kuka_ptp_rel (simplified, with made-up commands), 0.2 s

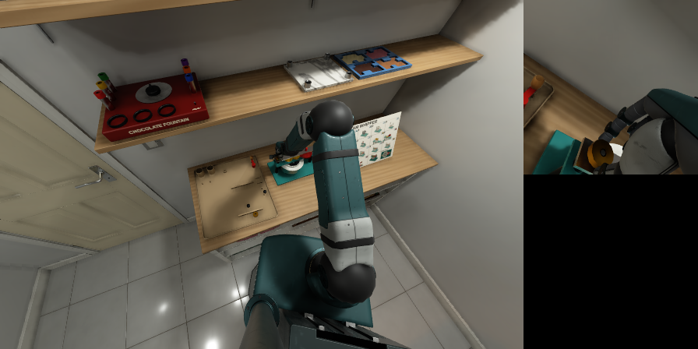R joints -17 52 102 -11 0, 622 190 178, 0 0 -100, 95 30 0, 10, tips 9 30 125, 22 65 125, 7 44 70. Torso joints 886. Base. Head 10 58. Camera 8 185 963, 52 9 -85, 17 -99 0

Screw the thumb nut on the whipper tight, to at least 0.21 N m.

GRIP(0.4)
SET_thumb({thumb_x 1.2, thumb_y 0.9, thumb_z -0.6})
SET_index({index_x -1.6, index_y 0.4, index_z 0.3})
